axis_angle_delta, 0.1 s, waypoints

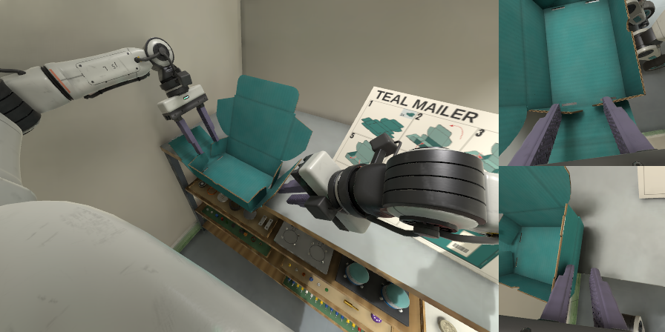R 385 66 894, 33 50 -80, -11 -82 -56, 24. L 456 368 882, 1 -37 -93, -99 13 -6, 63. Base. Head 28 46. Camera 139 38 1225, 61 33 -72, 48 -88 0

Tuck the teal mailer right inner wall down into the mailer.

right position: 0.3 1.5 0.0; rotation: -0.16 0.62 0.77 0.6; gripper: 2.4
left position: -0.3 -0.2 -1.6; rotation: 0.25 0.96 -0.16 1.7; gripper: 2.6
base: 0.0 0.0 -0.1
head: -0.2 0.0
